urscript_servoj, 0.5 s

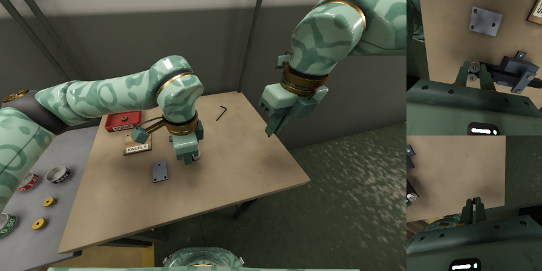R joints 134 45 -107 120 -99 102 -157, 426 -179 132, 0 0 -100, 27 -96 0, 8. L joints 95 21 -77 119 -136 129 -25, 389 47 62, -1 0 -100, 97 25 -1, 25. Torso joints 240. Base. Camera 186 0 390, 65 0 -76, 0 -100 0
servoj([2.3390, 0.7822, -1.8717, 2.0964, -1.7361, 1.7744, -2.7329]) # right
rq_move(236) # right
servoj([1.6614, 0.3751, -1.3381, 2.0788, -2.3766, 2.2469, -0.4297]) # left
rq_move(197) # left
set_torso([0.240])
set_base([0.000, 0.000, 0.0000])

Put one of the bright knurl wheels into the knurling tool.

rq_move(255) # right
servoj([1.6576, 0.3753, -1.3400, 2.0794, -2.3779, 2.2443, -0.4283]) # left
rq_move(163) # left
set_base([0.000, 0.000, -0.0004])
